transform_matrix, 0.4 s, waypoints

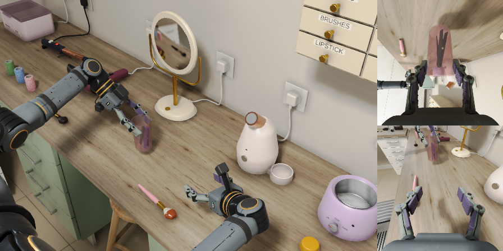R 606 -10 101, 24 90 -37, 97 -26 0, 82. L 639 291 120, 28 -67 -69, 92 39 0, 58. Camera 40 -538 902, 55 57 -61, 71 -70 -1
right matrix: 0.098 0.966 0.238 0.606 0.361 -0.257 0.896 -0.010 0.927 -0.002 -0.374 0.101; gripper: 0.082
left matrix: -0.270 0.922 0.278 0.639 0.635 0.388 -0.668 0.291 -0.724 -0.004 -0.690 0.120; gripper: 0.058

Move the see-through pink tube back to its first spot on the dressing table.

right matrix: 0.098 0.967 0.237 0.606 0.360 -0.257 0.897 -0.010 0.928 -0.002 -0.373 0.101
left matrix: -0.341 0.872 0.351 0.642 0.605 0.489 -0.629 0.340 -0.720 -0.002 -0.694 0.094; gripper: 0.050
